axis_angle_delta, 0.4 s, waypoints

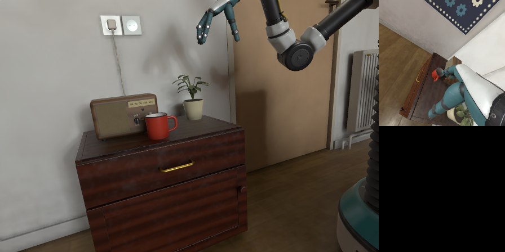R 592 -322 441, 0 0 -100, 100 0 0, 96, tips 15 -12 123, 21 106 124, 4 106 125, -13 107 122, -28 104 102. Camera 868 351 337, -21 -95 -24, -97 24 -9

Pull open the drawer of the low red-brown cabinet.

position: 0.7 0.0 -0.7; rotation: -0.32 -0.09 0.94 2.6; gripper: 7.8; thumb: 0.0 1.2 0.1; index: 0.0 -1.4 0.1; middle: 0.0 -1.2 0.0; ring: 0.0 -1.2 0.0; little: 0.0 -0.9 0.5
